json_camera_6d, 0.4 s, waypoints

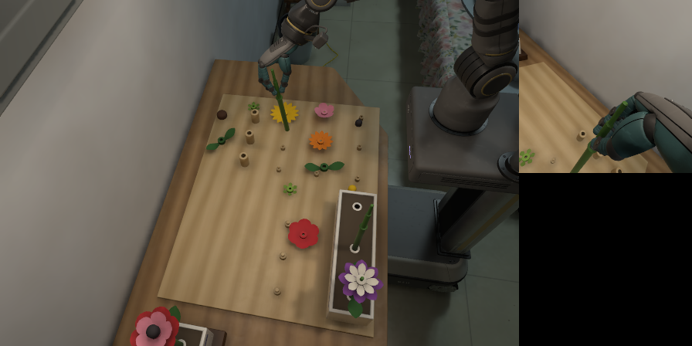R 40 -188 816, 15 74 66, -99 9 14, 4, tips 12 31 104, 18 46 106, 4 47 105. Base. Camera 878, -7 -53 -85
{"arm": {"position": [0.040, -0.188, 0.816], "rotation": [-0.044, 0.669, -0.742, -0.987, 0.086, 0.136], "gripper": 0.004, "thumb": [0.012, 0.031, 0.104], "index": [0.018, 0.046, 0.106], "middle": [0.004, 0.047, 0.105]}, "base": [0.000, 0.000, 0.000]}

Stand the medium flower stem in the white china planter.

{"arm": {"position": [0.139, -0.089, 0.719], "rotation": [0.015, 0.630, -0.777, -0.997, 0.071, 0.038], "gripper": 0.000, "thumb": [0.013, 0.034, 0.103], "index": [0.018, 0.044, 0.105], "middle": [0.004, 0.047, 0.104]}, "base": [0.000, 0.000, 0.000]}
